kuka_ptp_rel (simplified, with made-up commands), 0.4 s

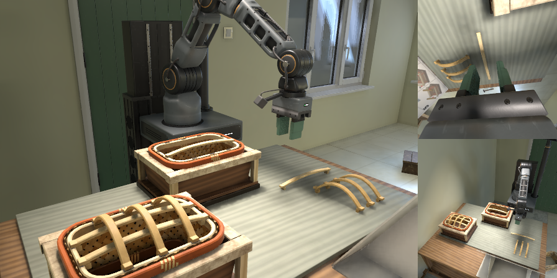R joints -10 27 100 -1 53 -81, 517 80 172, -1 -1 -100, -100 -2 1, 36. Torso joints 508. Base. Camera 1131 -598 455, -79 53 -32, 56 83 0

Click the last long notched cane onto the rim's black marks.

PTP_REL {A1 -4.02, A2 11.02, A3 -5.02, A4 -0.01, A5 -5.99, A6 4.06}
